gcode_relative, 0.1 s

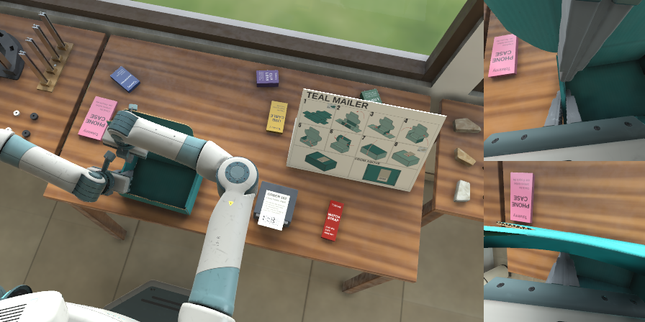R 580 161 102, 0 21 -98, -2 -98 -21, 0. L 548 174 37, 49 -1 -87, -3 -100 0, 9. Base. Camera 175 -322 1368, 36 10 -93, 25 -97 0

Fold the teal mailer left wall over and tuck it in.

T1 G91 G1 X0.3 Y-0.1 Z-4.0
T2 G91 G1 X0.0 Y0.0 Z0.0 A0.0 B0.0 C0.0 S7.7
